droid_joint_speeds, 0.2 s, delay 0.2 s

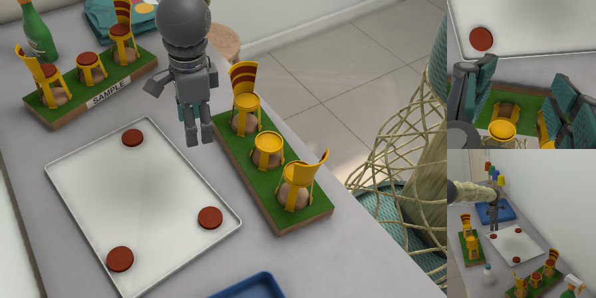R joints 123 28 45 100 120 58 61, 757 -108 189, -1 6 -100, -15 -99 -6, 64. Torso joints 741. Base. Camera 942 434 797, -26 -58 -77, -91 41 0

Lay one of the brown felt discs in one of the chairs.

[-0.29, -0.33, 0.00, -0.28, -0.02, -0.11, 0.20, 0.43, 0.000, 0.000, 0.000, 0.00]
